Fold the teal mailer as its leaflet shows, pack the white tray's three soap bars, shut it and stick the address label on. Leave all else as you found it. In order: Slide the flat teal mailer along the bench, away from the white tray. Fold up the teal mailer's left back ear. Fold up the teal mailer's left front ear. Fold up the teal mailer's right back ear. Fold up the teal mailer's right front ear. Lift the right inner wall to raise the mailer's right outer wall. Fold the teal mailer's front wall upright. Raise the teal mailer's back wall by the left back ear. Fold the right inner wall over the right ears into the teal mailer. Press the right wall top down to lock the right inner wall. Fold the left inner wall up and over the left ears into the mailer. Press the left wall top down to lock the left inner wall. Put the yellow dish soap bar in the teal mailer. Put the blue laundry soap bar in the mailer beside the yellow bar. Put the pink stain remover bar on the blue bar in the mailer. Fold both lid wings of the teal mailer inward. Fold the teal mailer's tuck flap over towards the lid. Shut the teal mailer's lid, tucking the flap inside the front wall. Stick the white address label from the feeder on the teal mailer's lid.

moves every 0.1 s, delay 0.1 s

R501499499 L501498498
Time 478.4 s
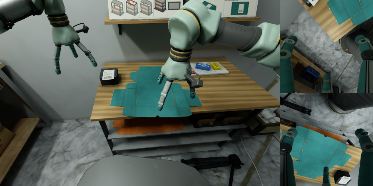C543 R531578336500600500401500511142t500418647i571541647m429541647e596531311 L432565372500600500599500490142t500582647i571459647m429459647e397524313 E506543

B502496503
B507486511
B515472522
R505500500 B522459531
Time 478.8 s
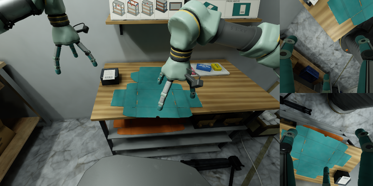C543 R532578337501600500401501511142t500418647i571541647m429541647e597532311 L433565372501600500599499490142t500582647i571459647m429459647e399524314 E506543

B527450537
L506499501 B529445540
B529446541
B526452537
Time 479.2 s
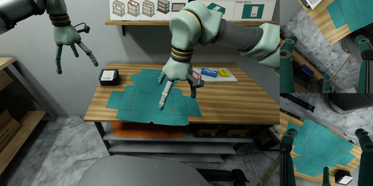C543 R532579337500600500401500511142t500418647i571541647m429541647e596532311 L433565372500600500599500490142t500582647i571459647m429459647e398524314 E506543

B520463530
B513476519
B505489508
hold
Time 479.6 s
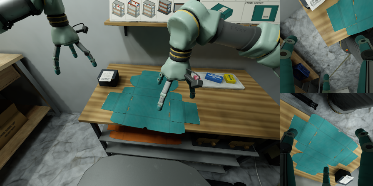C544 R530579336500600500401500511142t500418647i571541647m429541647e593531310 L431565371500600500599500490142t500582647i571459647m429459647e395524312 E506543

hold
hold
hold
hold
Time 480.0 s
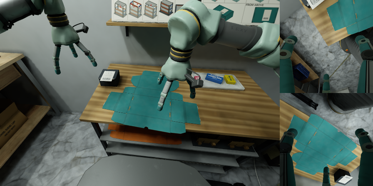C543 R531578336500600500401500511142t500418647i571541647m429541647e596531312 L432565372501600500599499490142t500582647i571459647m429459647e398524313 E506543

hold
hold
hold
hold
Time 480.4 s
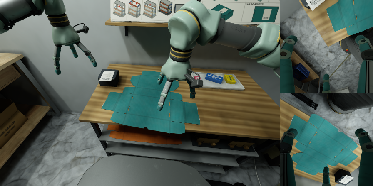C544 R531578336500600500401500511142t500418647i571541647m429541647e595531311 L432565372500600500599500490142t500582647i571459647m429459647e397524313 E506543

hold
hold
hold
E496491
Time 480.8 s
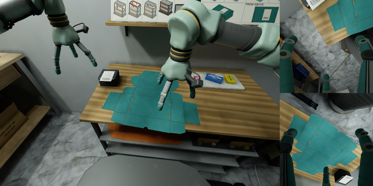C543 R531578336500600500401500511142t500418647i571541647m429541647e596531311 L432565372500600500599500490142t500582647i571459647m429459647e397524313 E506543

E486471
E477452
E475447
E481461
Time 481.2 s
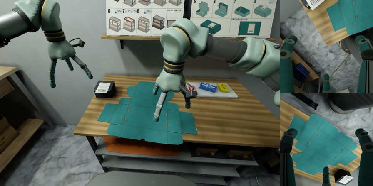C537 R525580337500600500400500505142t500418647i571541647m429541647e591533315 L425567367500600500600500495142t500582647i571459647m429459647e393526306 E503537

hold
hold
hold
hold
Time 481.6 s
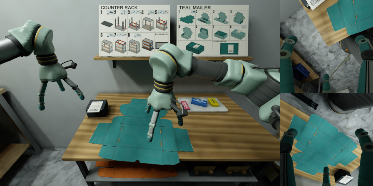C531 R520582337500600500400500500142t500418647i571541647m429541647e587535319 L418569362500600500600500500142t500582647i571459647m429459647e389528299 E500531

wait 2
R504503503500503500500 L509504500500484500500
R506506508500506500500 L517510502500467500500
R509510513500508500500 L525516504500453500500
R509510515500509500500 L527517505500450500500
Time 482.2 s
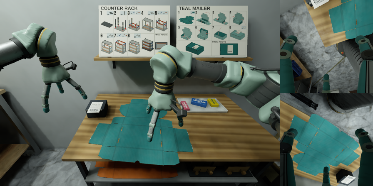C531 R521583338500600500400500503142t500418647i571541647m429541647e587536319 L420570362500600500599500515142t500582647i571459647m429459647e390529301 E500531

R509511514500509500500 L527517505500450500500
R509510513500509500500 L526516504500449500500
R509510513501508500500 L526516504500449500500
R509510513501508500500 L526516504500449500500e517523519
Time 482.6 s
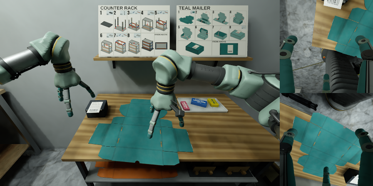C531 R524587343500600499401500514142t500418647i571541647m429541647e588539319 L430577364500600500569500573142t500582647i571459647m429459647e393535305 E500531

R509511514501509500500 L525516504500450500500
R508511513500509500500 L526517504500450500500
R508510514500509500500 L525517504500449500500
R508510513500508500500 L526517505500449501500
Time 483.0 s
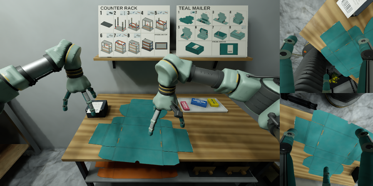C531 R526592349500600500403500525142t500418647i571541647m429541647e590542319 L438584366500600500516500599142t500582647i571459647m429459647e398543310 E500531

R509510513500508500500 L525516505500449500500e519514513
R509510513500509500500 L526516504500450500500e520511513
R509510514501509500500 L525516504500450500500e519511511
R508510514501509500500 L525516504500450500500e520511511
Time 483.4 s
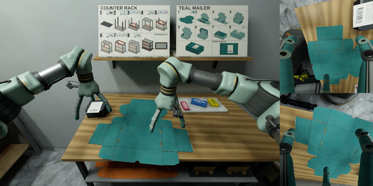C531 R529595353500600499406500533142t500418647i571541647m429541647e590544319 L446589368500600500465500594142t500582647i571459647m429459647e403548314 E500531

R508510514501508500500 L525516505501449500500
R508510513500508500500 L525517504501449500500e520512511
R508510513500509500500 L526517504500449500500
R508510513500509500500e497504502 L525516504500449500500e523511510
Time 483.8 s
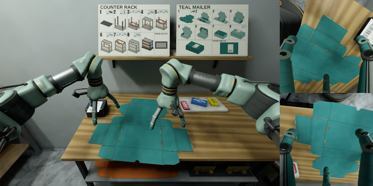C531 R532599359500600500410500543142t500418647i571541647m429541647e590547319 L455595370500600500414500552142t500582647i571459647m429459647e409552318 E500531

R508511513500509500500e495511503 L525517504500450500500e523515511
R508511513500508500500 L525517505500450500500e523512509
R507509513501508500500 L525515505500450500500e524510508
R507509513501508500500 L524515504501452500500e523508508
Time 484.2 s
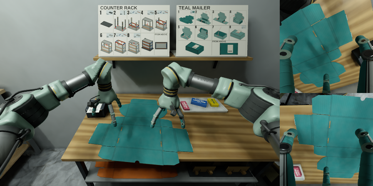C531 R535603364500600499415500553142t500418647i571541647m429541647e590550320 L464602372500600500400500495142t500582647i571459647m429459647e416556321 E500531

R505506509501506500500 L517511502501466500500
R503503504 L508505500501481500500
L502500499500494500500
hold
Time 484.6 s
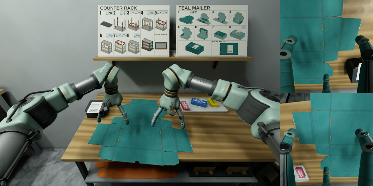C531 R536606367500600500419500558142t500418647i571541647m429541647e589552320 L469606373500600500409500458142t500582647i571459647m429459647e421558322 E500531

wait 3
R500498498
R500497497 L499497498
hold
hold
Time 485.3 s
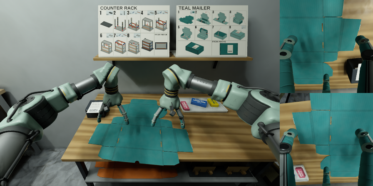C531 R536606367500600500419500558142t500418647i571541647m429541647e589552320 L469606373500600500409499458142t500582647i571459647m429459647e421558323 E500531

R500498499
hold
hold
R500501499 L500501499
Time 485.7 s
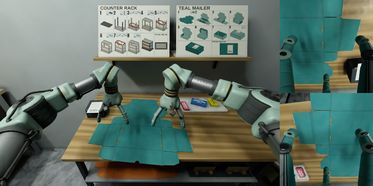C531 R536605367500600500419500558142t500418647i571541647m429541647e589552320 L469605373500600500409500458142t500582647i571459647m429459647e421558323 E500531

R500508498e497509501 L500508498e503510501
R500517498e497519501 L500517498e503519501
R500525498e497527501 L500525498e503528501
R500526499e497529501 L500526499e503529501
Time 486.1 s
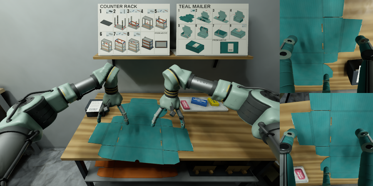C531 R536606366500600500419500558142t500418647i571541647m429541647e589550320 L469606373500600500409500458142t500582647i571459647m429459647e421557323 E500531

R500522500e497525501 L500522499e503525501
R500515499e496518502 L500515499
hold
hold
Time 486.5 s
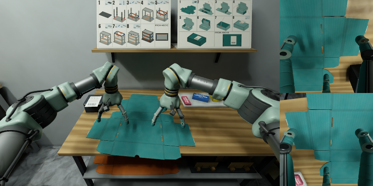C531 R536605366500600500419500558142t500418647i571541647m429541647e589551320 L469605373500600500409499458142t500582647i571459647m429459647e421557322 E500531

hold
hold
hold
hold
R499513499 L500513499
